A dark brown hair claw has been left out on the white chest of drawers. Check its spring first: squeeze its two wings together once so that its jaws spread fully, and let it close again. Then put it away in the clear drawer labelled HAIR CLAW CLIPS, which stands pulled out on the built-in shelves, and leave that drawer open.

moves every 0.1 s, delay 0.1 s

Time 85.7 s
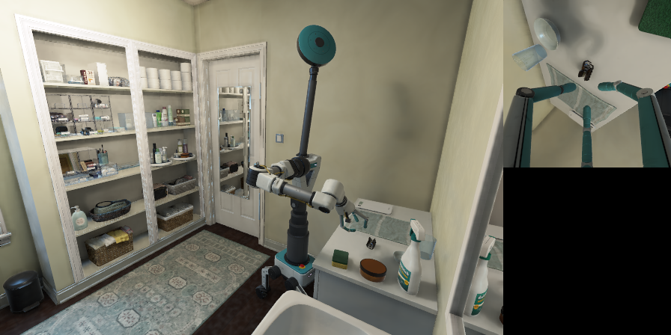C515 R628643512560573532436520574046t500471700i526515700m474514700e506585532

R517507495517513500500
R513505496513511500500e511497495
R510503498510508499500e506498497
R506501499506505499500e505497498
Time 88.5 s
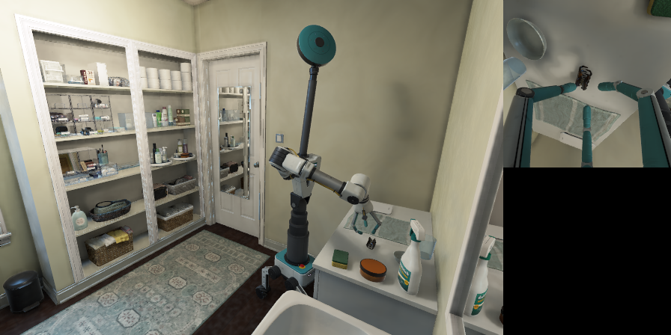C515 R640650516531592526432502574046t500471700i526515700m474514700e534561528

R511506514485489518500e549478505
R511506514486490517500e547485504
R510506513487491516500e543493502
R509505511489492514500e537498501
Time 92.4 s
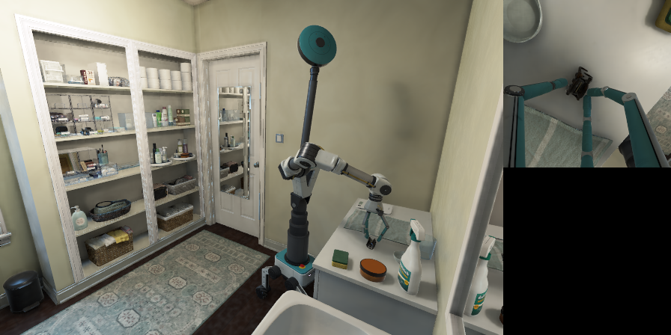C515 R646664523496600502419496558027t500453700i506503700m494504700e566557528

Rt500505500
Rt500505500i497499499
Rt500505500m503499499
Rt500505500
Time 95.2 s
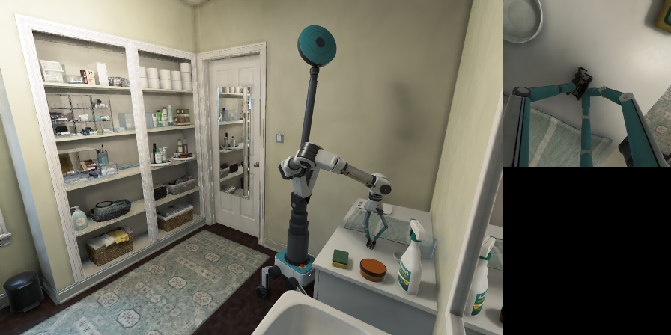C515 R646663523496600502419496558013t500469698i504499700m496499700e566557528

Rt500514497i473487487m527488487
Rt500515497i472487486m528487486
R501500501t500515496i471486485m529486485
Rt500515496i470487484m530487484
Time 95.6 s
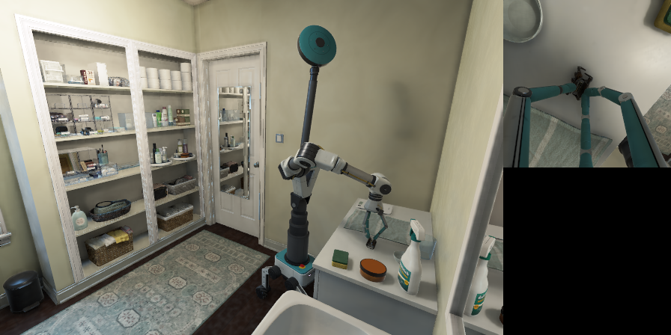C515 R647663523497600502419496558012t500472697i504498700m496498700e566557528

Rt500515496i468487483m531487483
Rt500515496i467487482m533487482
Ri466486482m534486482
Rt500515496i465486480m535486480
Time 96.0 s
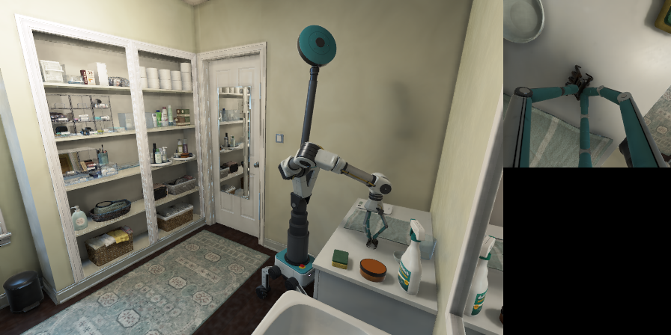C515 R647662523497600502419496558010t500476696i503496699m496496699e566557528

Rt500516496i464485479m536485479
Rt500517495i463484478m537484478
Rt500518495i462484477m539484477
Rt500519495i461483477m540483477
Ri461483476
hold
Rm539483476
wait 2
R500501501
hold
R501501500
R501501500
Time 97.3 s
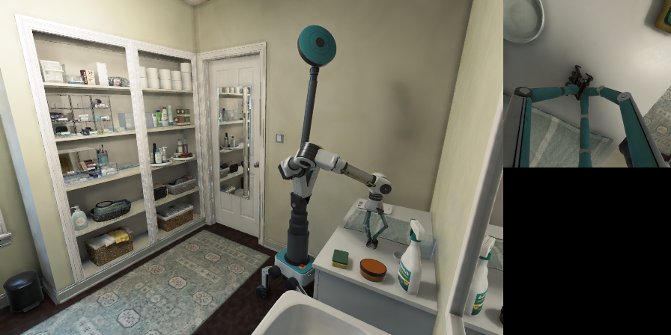C515 R647662523497600502419496558010t500476696i503496699m497496699e566557528

R501501500
hold
hold
Rt500488501i490500496m510500496
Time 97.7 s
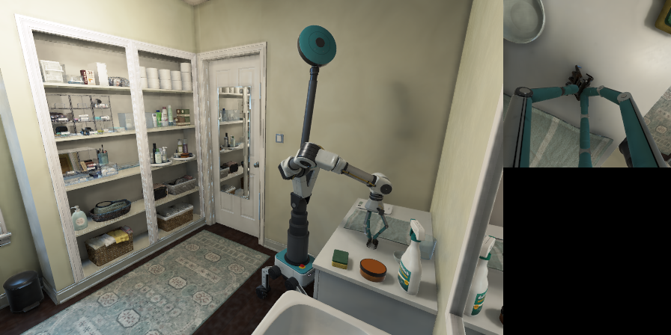C515 R647662523496600502419496558010t500476696i503496699m497496699e567557528

Rt500486501i503507500m498507500
Rt500485501
Rt500487500i501505500
Rt500494501
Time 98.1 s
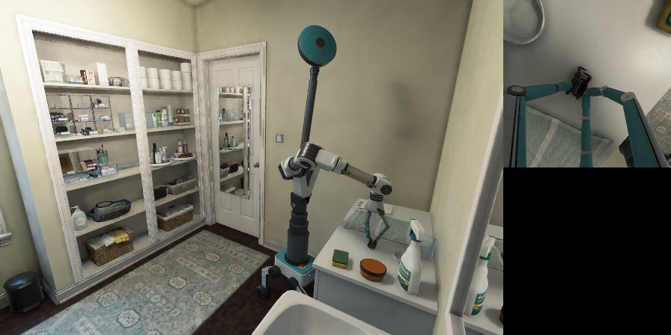C515 R647663522496600502419496558021t500462697i506502699m494502699e567557528

Rt500498502
hold
hold
hold
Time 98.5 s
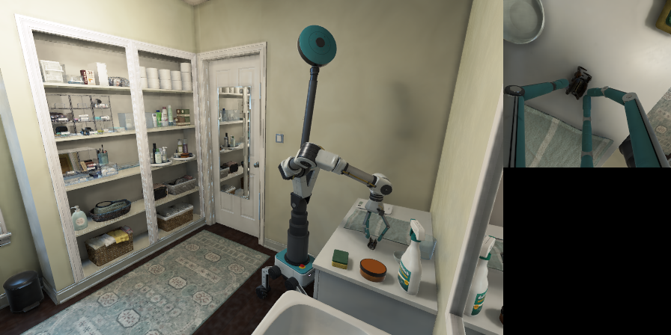C515 R647663523496600502419496558026t500456699i506503699m494503699e567557528

R501502501
R501505501500499500500
R501507501
R501507501501499500500
R500505501
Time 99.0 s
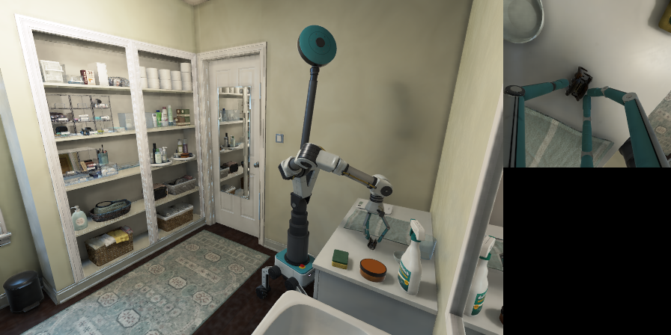C515 R647665522496600502418496557026t500456699i506503699m494503699e567558528

hold
hold
hold
Rt500513500
hold
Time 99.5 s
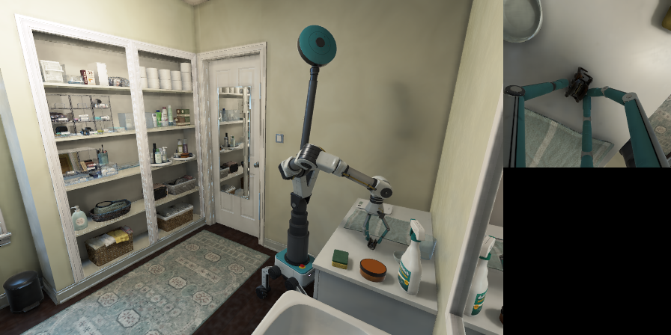C515 R647666522496600503418495557026t500456699i506503699m494503699e568559528

hold
Rt500503500
Rt500504501i499499500
Rt500505501m501499500
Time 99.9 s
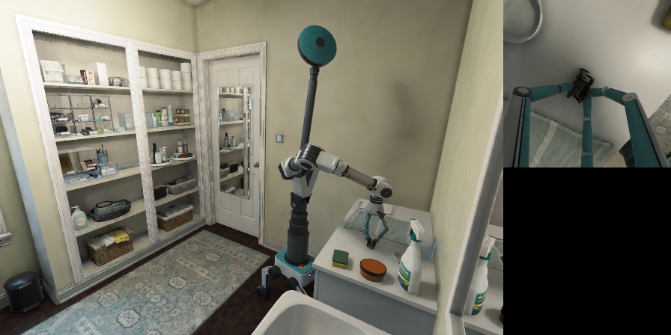C515 R647666522496600503418495557018t500467699i506504700m494504700e567559528

Rt500506501i499498500
Rt500506499i498497499m502497499
Rt500505498i498495499m502496499
Rt500503497i497494498m503495498
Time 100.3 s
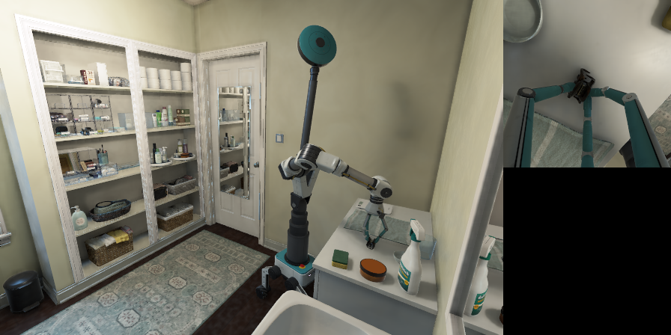C515 R647666522496600503418495557017t500470701i506504700m494505700e567559528

hold
hold
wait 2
R500495502500501499500
R500490502500504497500
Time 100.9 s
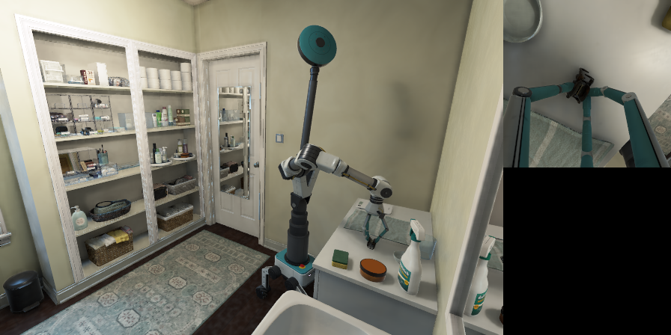C515 R647666522496600503418495557017t500468699i506502700m495503699e567559528

R499482502500508495500
R497475501500511493500e475495500
R495468501500515491500e468494501
R492463500500518490500
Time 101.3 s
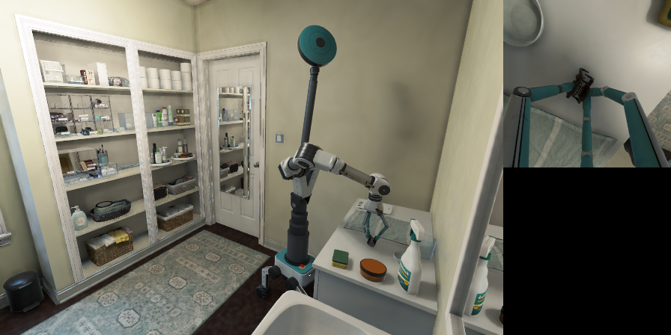C515 R647662523501600503422499563017t500468699i506502700m495503699e563557528

R489461499500520489500
R487460498500521489500
R484461498501521488500
R482461497501521488500
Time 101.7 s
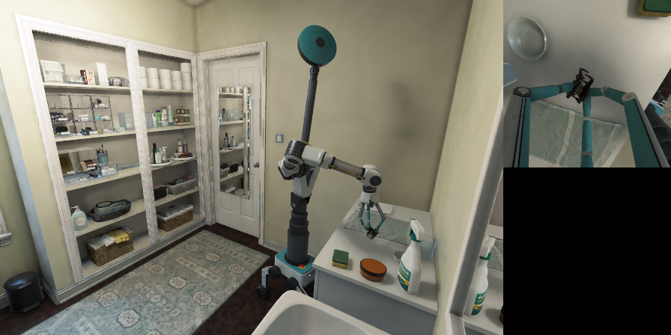C515 R645650522513599501437507578017t500468699i506502700m495503699e550553530

R479463496501520488500
R476463496501520488500e446505511
R475464496500521488500e446509512
R474465496500521489500
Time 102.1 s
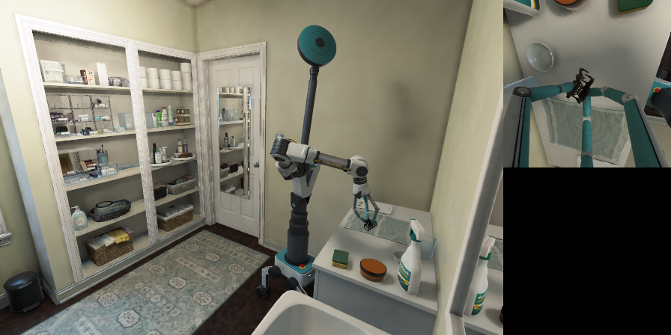C515 R640638520527596498458514590017t500468699i506502700m495503699e533552533

R474465495500521489500
R474465495501521489500
R474465495501521488500
R473466495501521488500
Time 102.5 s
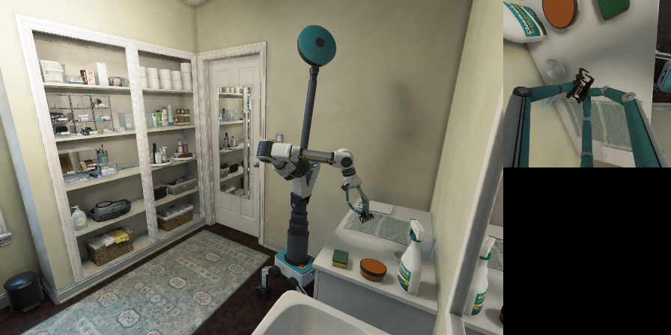C515 R632626517538592490483518597017t500468699i506502700m495503699e516555538

R474465495500521488500
R474466496500521489500
R475465496500520489500e466529511
R475465496500521489500
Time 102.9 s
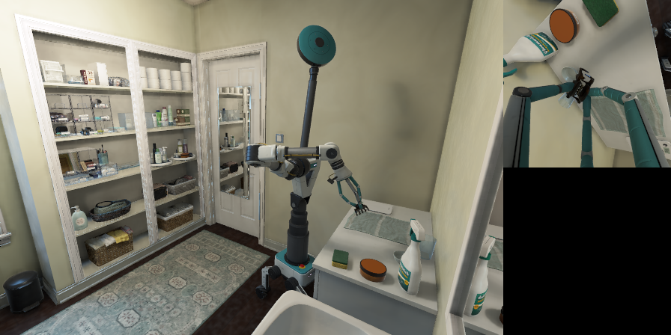C515 R624615514547586480509517598017t500468699i506502700m495503699e502561543

R475465495501521488500
R475465495501521488500
R475466496500521488500
R475466496500521489500
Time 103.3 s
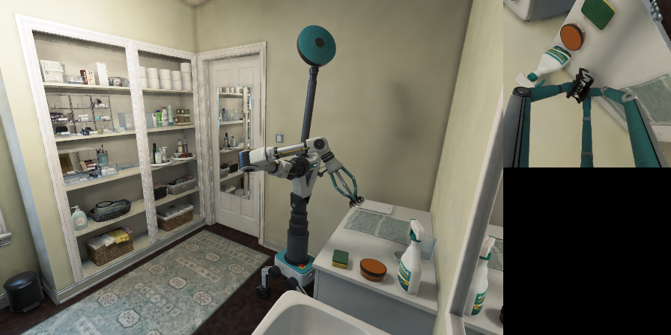C515 R616603511552579469534514593017t500468699i506502700m495503699e493570546

R475466496500521489500
R476466496500520489500
R478469497500519490500
R482472497500516491500
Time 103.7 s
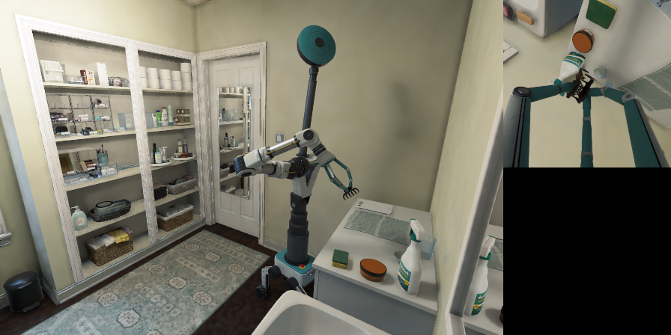C515 R607592508554573457556507582017t500468699i506502700m495503699e489576548

R486478498500513493500
R490484499500509495500
R494490500500506497500
hold
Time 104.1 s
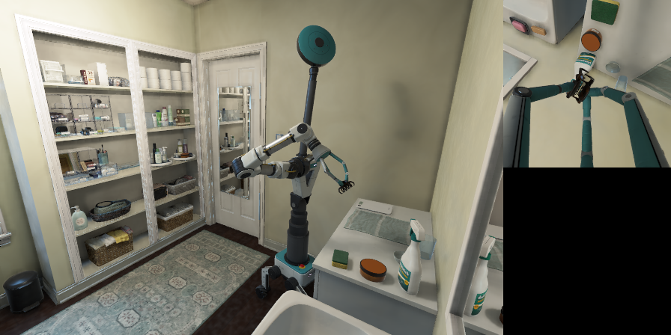C515 R602585506553568449569501573017t500468699i506502700m495503699e487578549

hold
hold
hold
R500497502
R500494502e498503499
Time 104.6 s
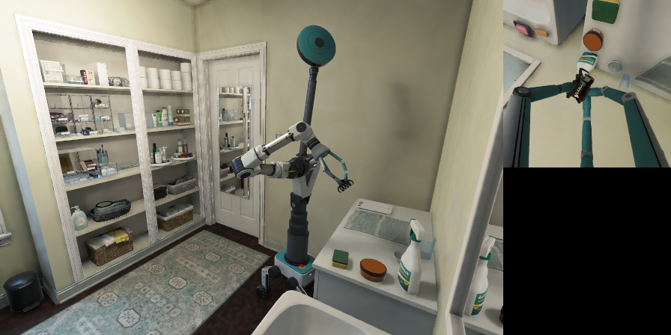C515 R601584506552567447571500571017t500468699i506502700m495503699e487578550

R500488503e496495502
R500482503e495486504
R500477503499500500500e494479507
R500472503e494473509
